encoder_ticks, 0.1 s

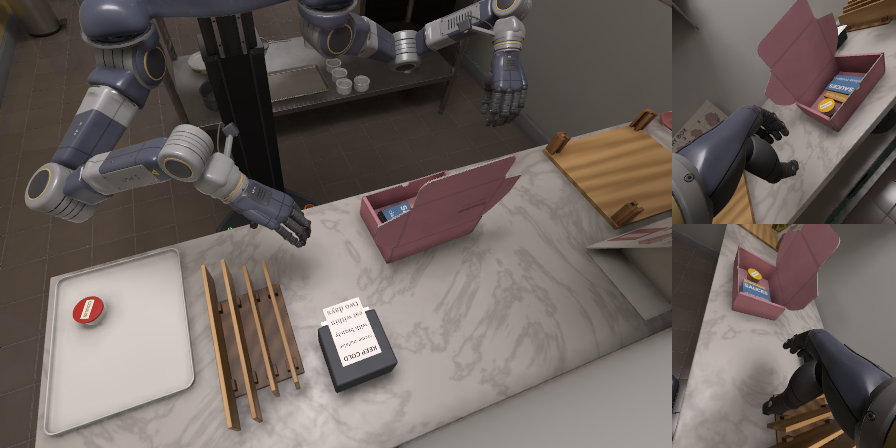R joints 34 70 -69 104 74 -75 1, 453 -16 959, 2 4 -100, 47 88 4, 92, tips 15 -7 124, 21 100 126, 4 100 125, -13 101 122, -28 99 105. L joints 103 65 -45 86 93 -97 -44, 329 540 1008, 16 -6 -99, -93 34 -17, 42, tips 15 -18 124, 21 -75 126, 4 -76 125, -13 -76 122, -27 -78 109. Torso joints 522. Base. Camera 858 -52 1567, -52 20 -83, 33 94 3
2437,2847,1263,3237,2884,1196,2064,92,15,-7,124,21,100,126,4,100,125,-13,101,122,-28,99,105,3218,2786,1536,3022,3112,940,1543,42,15,-18,124,21,-75,126,4,-76,125,-13,-76,122,-27,-78,109,522,0,0,2048

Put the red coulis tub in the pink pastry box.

2567,2830,1271,3290,2889,1166,2072,92,15,-7,124,21,100,126,4,101,125,-13,101,122,-28,100,104,3218,2789,1537,3021,3113,939,1544,42,15,-19,124,21,-75,125,4,-75,126,-13,-76,122,-27,-78,109,520,0,0,2048
